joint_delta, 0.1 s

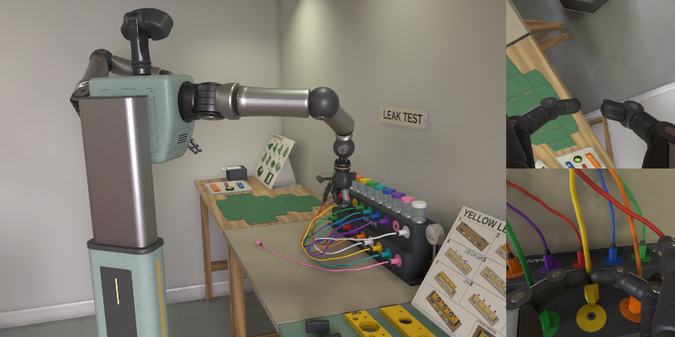R joints 74 88 -93 91 -62 5 56, 419 -576 135, 13 10 -99, 79 59 16, 0, tips 0 -11 128, 23 78 145, 0 7 130, -23 78 145. L joints 122 30 -114 123 -69 19 96, 433 120 318, 0 0 -100, -10 100 0, 20, tips 0 20 129, 23 -103 129, 0 -18 131, -23 -102 129. Torso joints 839. Base. Camera -1258 -883 628, 91 35 -20, 35 -94 -4

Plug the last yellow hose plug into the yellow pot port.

R501495502484496506490499t500512492i500500500m500481487r500500500 L500500500500500500500501t500500500i500500500m500499500r500500500 B500500500
